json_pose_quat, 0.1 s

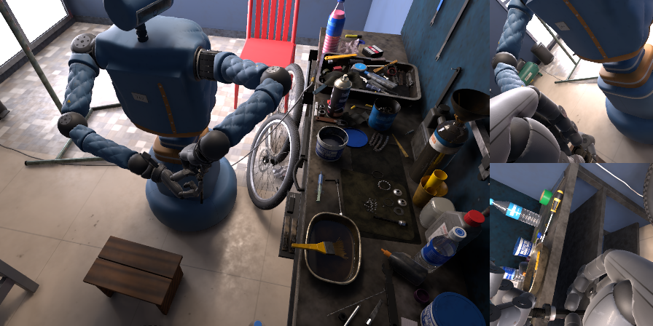R 506 312 85, -42 91 3, 81 39 -44, 0, tips 17 36 108, 24 52 109, 6 45 63, -14 43 56. L 507 309 147, 0 1 -100, 49 87 1, 5, tips 16 -36 122, 25 -61 124, 6 -53 122, -13 -40 62. Camera 1057 563 876, -63 -13 -76, -20 98 0
{"right": {"position": [0.506, 0.312, 0.085], "rotation": [0.677, -0.496, -0.488, -0.239], "gripper": 0.000, "thumb": [0.017, 0.036, 0.108], "index": [0.024, 0.052, 0.109], "middle": [0.006, 0.045, 0.063], "ring": [-0.014, 0.043, 0.056]}, "left": {"position": [0.507, 0.309, 0.147], "rotation": [0.001, -0.254, -0.967, -0.006], "gripper": 0.005, "thumb": [0.016, -0.036, 0.122], "index": [0.025, -0.061, 0.124], "middle": [0.006, -0.053, 0.122], "ring": [-0.013, -0.040, 0.062]}}

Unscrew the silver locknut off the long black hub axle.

{"right": {"position": [0.506, 0.311, 0.086], "thumb": [0.022, 0.051, 0.102], "index": [0.023, 0.033, 0.090], "ring": [-0.013, 0.043, 0.056]}, "left": {"position": [0.505, 0.308, 0.148], "rotation": [-0.003, -0.021, -1.000, -0.003], "gripper": 0.000, "thumb": [0.018, -0.041, 0.121], "index": [0.024, -0.055, 0.122], "middle": [0.006, -0.053, 0.123], "ring": [-0.013, -0.040, 0.059]}}
